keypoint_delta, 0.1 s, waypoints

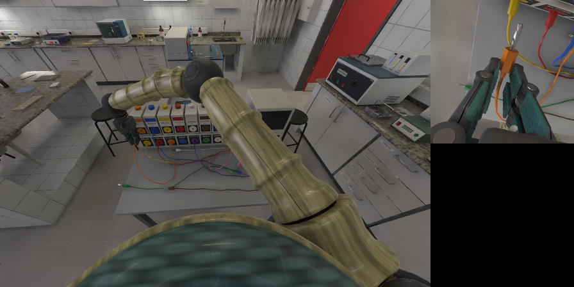R -449 581 556, 1 100 -2, 100 -1 4, 16. Camera 777, 0 74 67, 100 0 0

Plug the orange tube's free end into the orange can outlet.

R495516523514500502482500501
